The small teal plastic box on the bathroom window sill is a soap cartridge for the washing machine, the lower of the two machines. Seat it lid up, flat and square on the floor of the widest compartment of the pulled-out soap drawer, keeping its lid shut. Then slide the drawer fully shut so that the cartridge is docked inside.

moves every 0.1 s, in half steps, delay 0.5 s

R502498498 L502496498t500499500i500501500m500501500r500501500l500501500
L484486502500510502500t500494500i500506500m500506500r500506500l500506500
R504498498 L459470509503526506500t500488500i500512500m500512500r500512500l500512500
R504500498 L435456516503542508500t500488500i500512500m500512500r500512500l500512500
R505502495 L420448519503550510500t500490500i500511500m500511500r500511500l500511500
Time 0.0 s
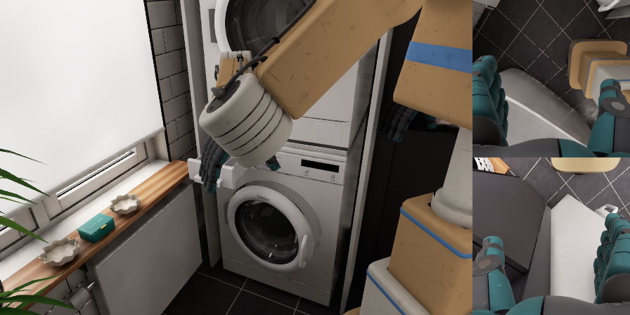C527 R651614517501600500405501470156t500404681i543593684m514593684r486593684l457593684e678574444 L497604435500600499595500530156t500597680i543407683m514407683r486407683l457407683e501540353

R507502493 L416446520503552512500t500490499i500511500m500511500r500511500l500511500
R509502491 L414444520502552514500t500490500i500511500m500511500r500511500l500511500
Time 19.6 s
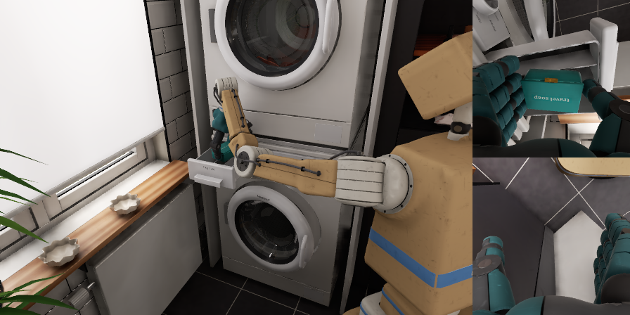C527 R658733508501600499405501469156t500404681i543593684m514593684r486593684l457593684e685687432 L484641547497598518436512424094t500562680i543441683m514441683r486441683l457441683e508617466

L460482521500478502500t500482500m500509500r500509500l500509500
L468486516502482504500t500483500i500508500l500508500
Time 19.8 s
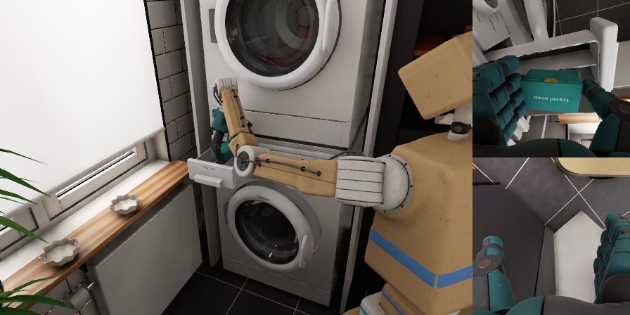C527 R658733508501600499405501469156t500404681i543593684m514593684r486593684l457593684e685687432 L483641547497598518438512423093t500560680i543441683m514441683r486441683l457441683e509616467

L483490508502490504500m500508500r500508500
hold
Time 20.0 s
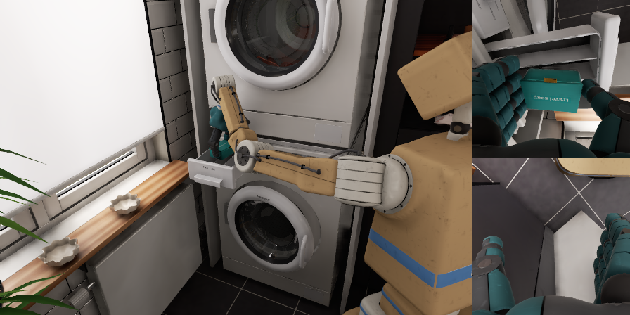C527 R658733508501600499405501469156t500404681i543593684m514593684r486593684l457593684e685687432 L478638550496598518444512418092t500560680i543442683m514442683r486442683l457442683e509609469

Lt500481499i500508500m500508500r500508500l500508500
hold
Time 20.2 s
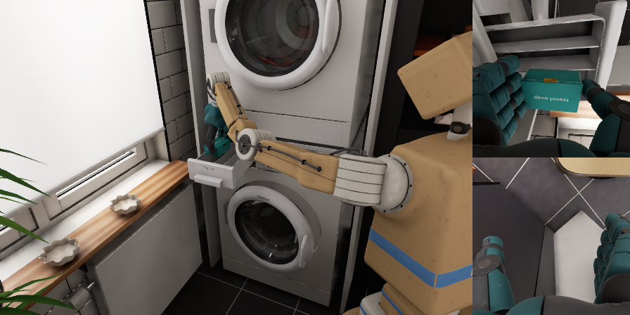C527 R658733508501600499405501469156t500404681i543593684m514593684r486593684l457593684e685687432 L473637553495598517451512414092t500560680i543442683m514442683r486442683l457442683e511600472

L505498495
L508506501502498502500
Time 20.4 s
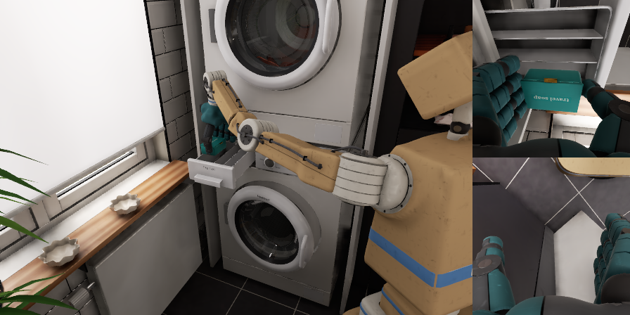C527 R658733508501600499405501469156t500404681i543593684m514593684r486593684l457593684e685687432 L471637554494598517454512412093t500561680i543442683m514442683r486442683l457442683e512596473

L511516507
L509524505
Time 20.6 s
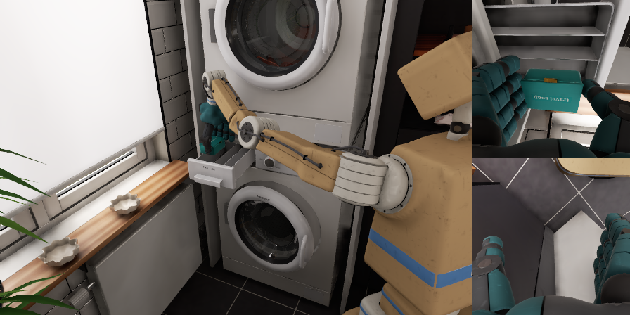C527 R658733508501600499405501469156t500404681i543593684m514593684r486593684l457593684e685687432 L470637554493598517455512412093t500561680i543442683m514442683r486442683l457442683e512596473

L506528499
L504530496
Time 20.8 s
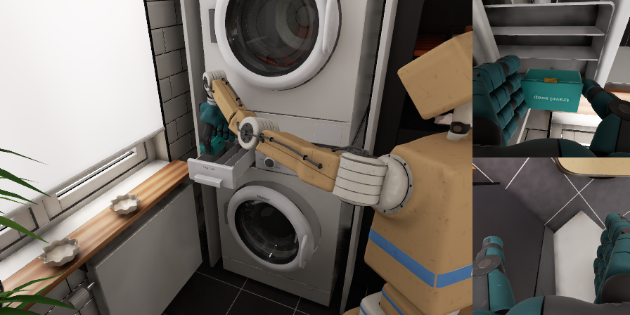C527 R658733508501600499405501469156t500404681i543593684m514593684r486593684l457593684e685687432 L470637554493598517454512412092t500561680i543442683m514442683r486442683l457442683e512596473

L504530496
L505530495
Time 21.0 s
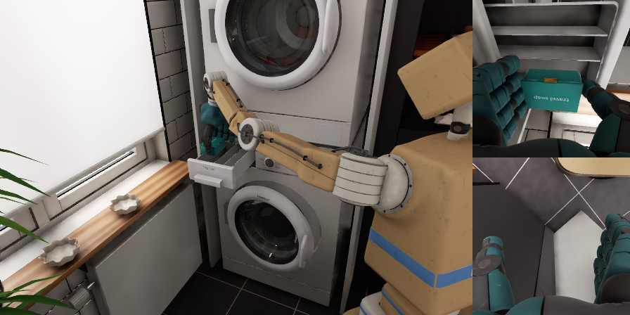C527 R658733508501600499405501469156t500404681i543593684m514593684r486593684l457593684e685687432 L471639556492598518455512411092t500561680i543442683m514442683r486442683l457442683e513597473

L505530495
L506530497
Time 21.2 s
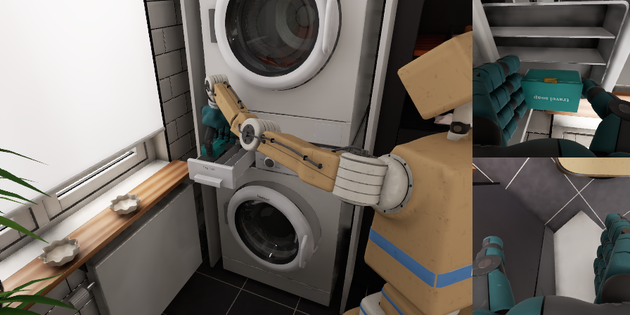C527 R658733508501600499405501469156t500404681i543593684m514593684r486593684l457593684e685687432 L471642557492598517455512411092t500561680i543442683m514442683r486442683l457442683e513599473

L504528498
L504524496
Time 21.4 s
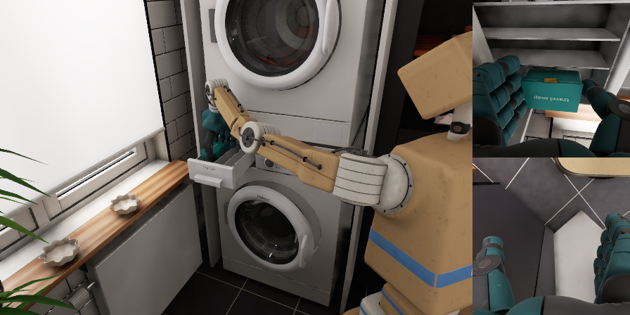C527 R658733508501600499405501469156t500404681i543593684m514593684r486593684l457593684e685687432 L471646557492598517455512411092t500561680i543442683m514442683r486442683l457442683e513601473

L505518495
L504516496
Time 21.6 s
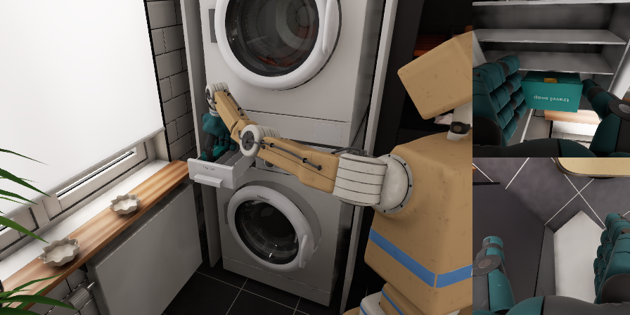C527 R658733508501600499405501469156t500404681i543593684m514593684r486593684l457593684e685687432 L471650557492598518455512411092t500561680i543442683m514442683r486442683l457442683e513604473

L504516496
L505510493
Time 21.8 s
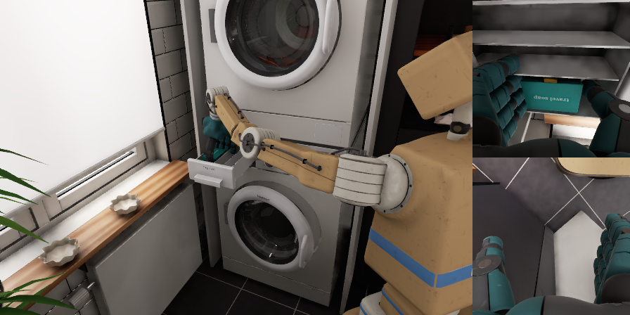C527 R658733508501600499405501469156t500404681i543593684m514593684r486593684l457593684e685687432 L471654557493598517455512411092t500561680i543442683m514442683r486442683l457442683e514605473

L505502493
hold
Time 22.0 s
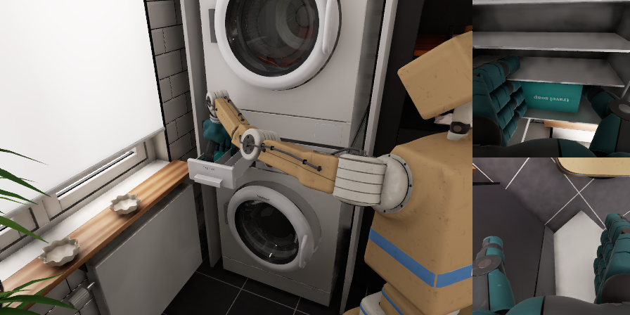C527 R658733508501600499405501469156t500404681i543593684m514593684r486593684l457593684e685687432 L471657558492598518455513411092t500561680i543442683m514442683r486442683l457442683e514606473

hold
L503504494
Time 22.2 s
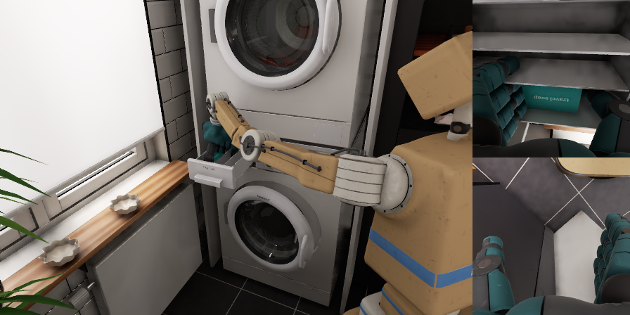C527 R658733508501600499405501469156t500404681i543593684m514593684r486593684l457593684e685687432 L471659558493598518455513411093t500561680i543442683m514442683r486442683l457442683e514606473

L503506494t500486500i500506500m500506500r500506500l500506500
Lt500495500i500502500m500502500r500502500l500502500
